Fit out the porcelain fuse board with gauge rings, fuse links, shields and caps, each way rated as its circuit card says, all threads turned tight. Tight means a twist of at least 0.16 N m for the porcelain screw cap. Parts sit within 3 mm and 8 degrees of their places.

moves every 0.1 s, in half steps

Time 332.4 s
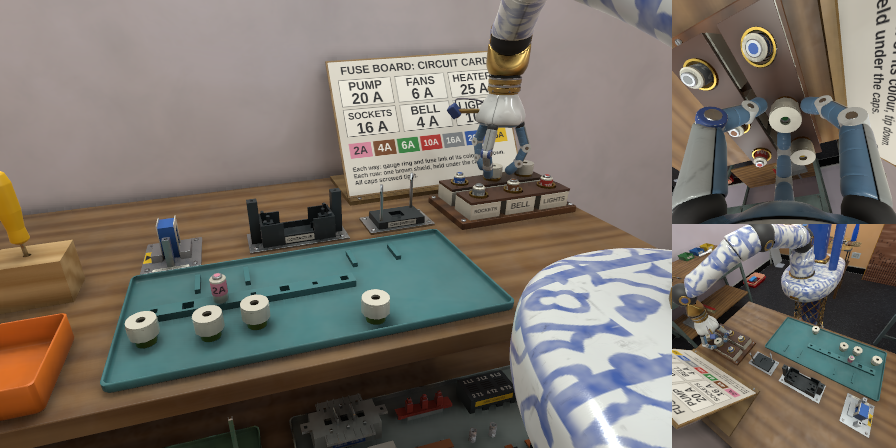C525 R581573469500600500551500586045t500470647i527515647m474515646e567484393

R502498500502386500500
R500500500500386500500
R498498500500386500500
R500498500500386500500
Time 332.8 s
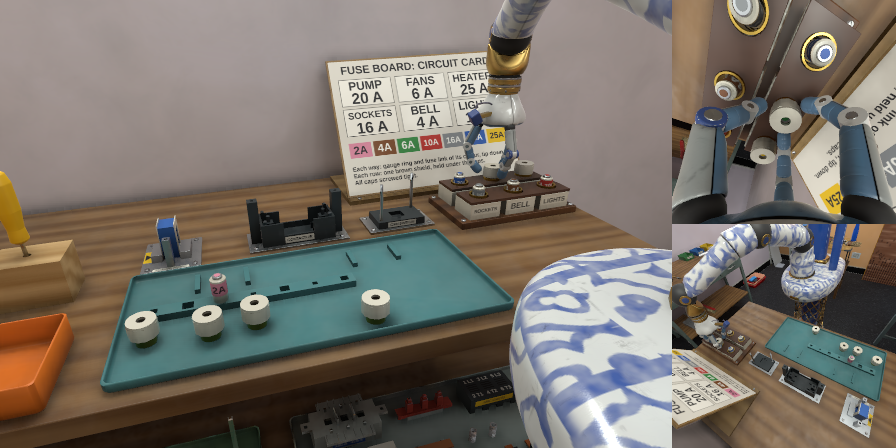C525 R581573469500600500471500596045t500470647i527515647m474515646e571482393

R500498500502386500500
R500500500502386502500
R500500500500386502500e515498501
R500498500500386500500
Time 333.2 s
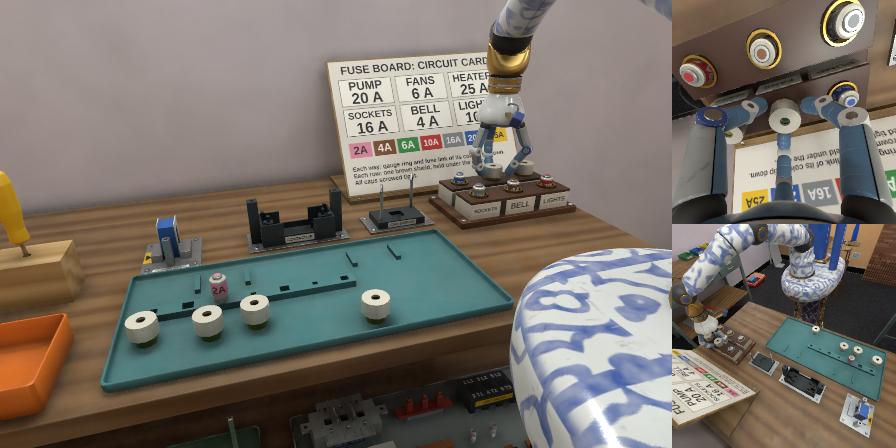C525 R581573469500600500410500544045t500470647i527515647m474515646e575480393

R500498500502386500500
R500498500502386500500
R502498500500384500500t500503500i498499500m502499500
R500500500500384500500t500505500i496498500m504498500
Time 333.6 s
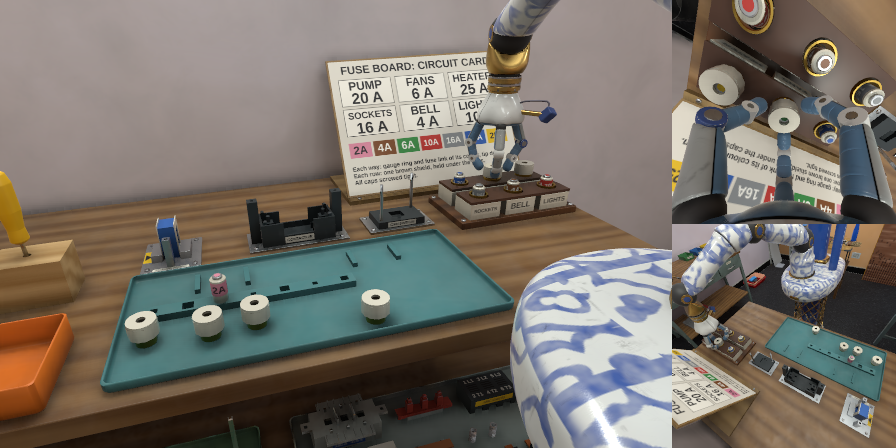C525 R581573469500600500404500473045t500470647i526515647m474515646e579480393

R500500500500394500500t500505500
R500498500502432500500t500505500i496498500m504498500
Rt500505500i496498500m499500500
Rt500499500i496498500m499501500
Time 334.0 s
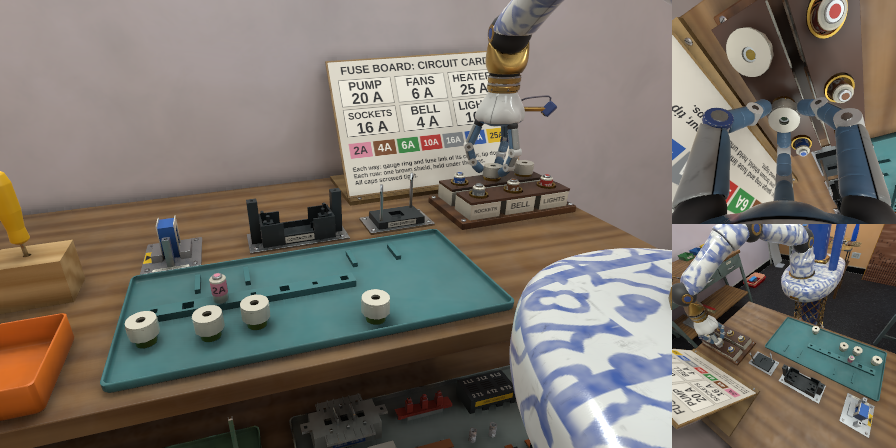C525 R581573469500600500437501422036t500475647i522513647m476513647e581479393

Rt500499500i496497500
R500500500500508500500t500507497i493496497m508496497
R500500500498544500500t500516494i484491492m517490493
R500502500498582500500t500514495i486492493m515491494
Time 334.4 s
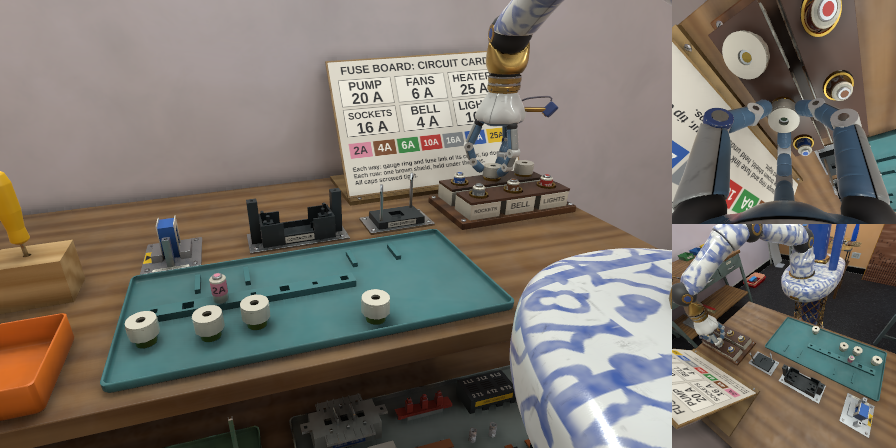C525 R581573469500600500433500426034t500476647i520511647m477514646e581479393

R500502498500602500500t500515494i483491491m516489492
R500500498500606500500t500516493i480489489m519488491e476502501
R500502500498608500500t500519491i477488486m522486488
R500502500498608500500t500521490i475486484m525484486
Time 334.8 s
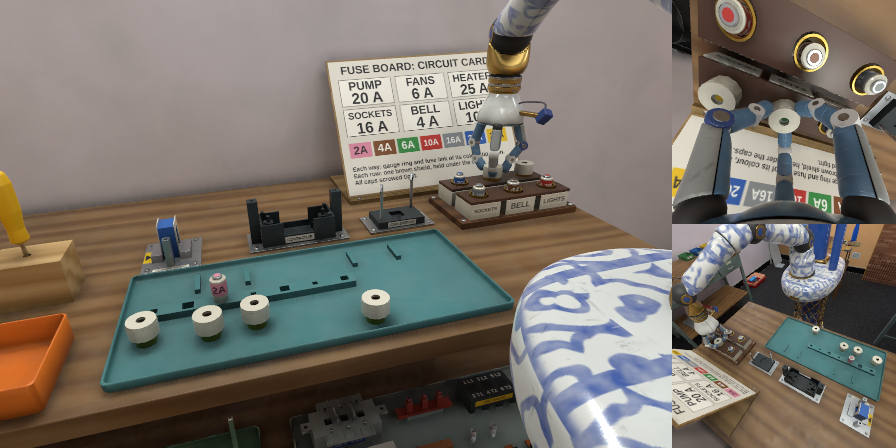C525 R581573469500600500401500489032t500477646i520511646m478514646e577480393

R500502500500608500500t500523489i472484482m527483484
R500502500500608498500t500524488i471484481m528482483
R500502500498608498500
R500502502498608500500
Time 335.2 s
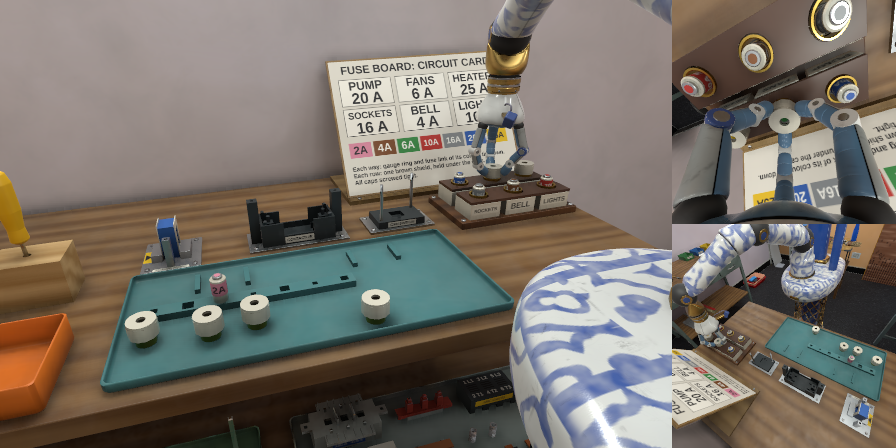C525 R581573469501600500428500570031t500478646i520511646m479514646e573481393

R502502500500606500500
R502502500500608500500
R502502500498608500500e480512500
R502502500498608500500
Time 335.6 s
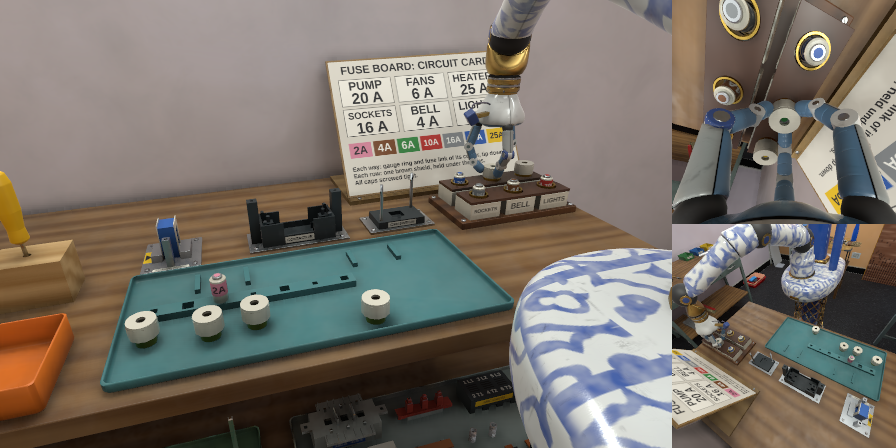C525 R581573469500600501488499599031t500478646i520511646m479514646e569482393

R504502499498608498500
R504504499498606500500
R504504499498606500500
R503504497498608498500
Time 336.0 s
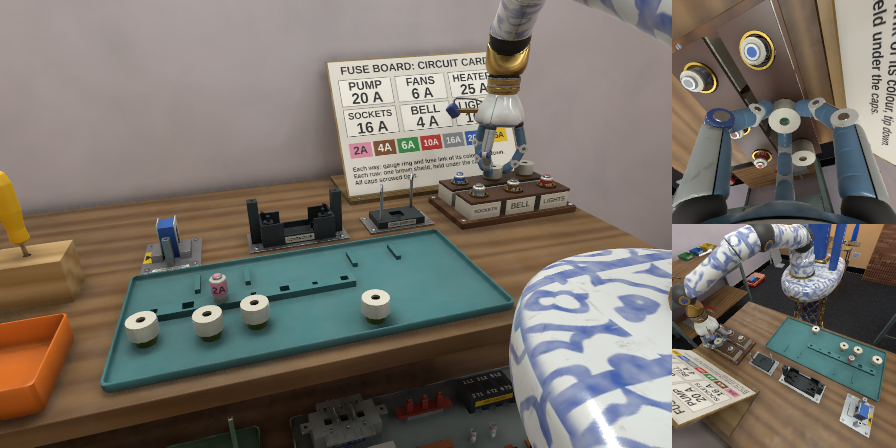C525 R580573469500600500568500573031t500478646i520511646m480514645e566484393

R503504497498608498500
R505504497498606498500i470486482
R505504497498608498500e484514500
R505504495498608498500
